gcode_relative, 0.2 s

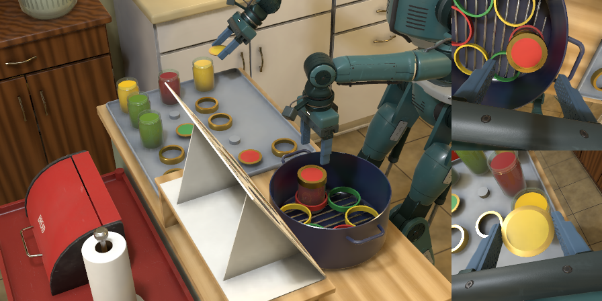R 564 -306 136, 76 -13 -64, -17 -99 0, 64. L 598 324 185, 3 1 -100, -1 -100 -1, 78. Base. Camera 1271 1411 1141, -31 -74 -60, -91 41 -5

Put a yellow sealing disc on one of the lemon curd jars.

T1 G91 G1 X-4.1 Y-1.1 Z-6.2 A0.0 B0.0 C0.0 S57.6
